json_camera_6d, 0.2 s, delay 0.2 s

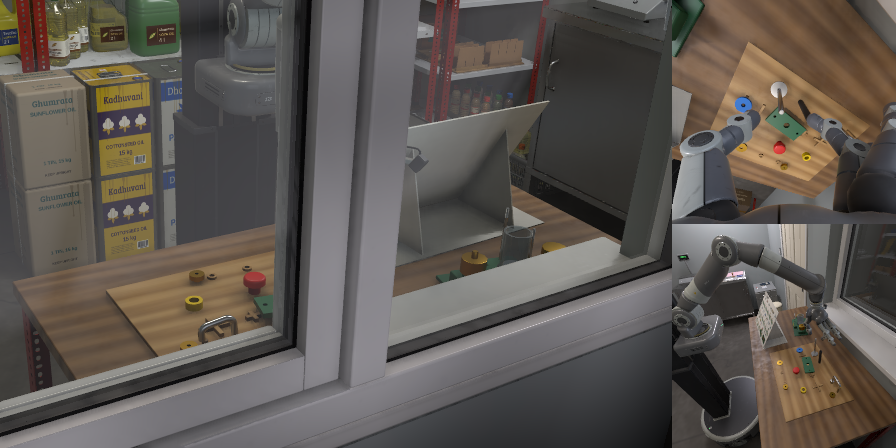R 34 13 1487, -9 93 37, -46 29 -84, 64, tips 0 -45 176, 30 124 157, 0 43 178, -30 124 157. Base. Camera 1641, 6 -90 -43
{"arm": {"position": [0.034, 0.013, 1.487], "rotation": [0.886, 0.241, -0.396, -0.456, 0.292, -0.841], "gripper": 0.064, "thumb": [0.000, -0.045, 0.176], "index": [0.030, 0.124, 0.157], "middle": [0.000, 0.043, 0.178], "ring": [-0.030, 0.124, 0.157]}, "base": [0.000, 0.000, 0.000]}

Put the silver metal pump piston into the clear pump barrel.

{"arm": {"position": [0.032, 0.033, 1.498], "rotation": [0.886, 0.242, -0.397, -0.456, 0.291, -0.841], "gripper": 0.036, "thumb": [0.000, -0.030, 0.176], "index": [0.030, 0.124, 0.157], "middle": [0.000, 0.026, 0.178], "ring": [-0.030, 0.124, 0.157]}, "base": [0.000, 0.000, 0.000]}
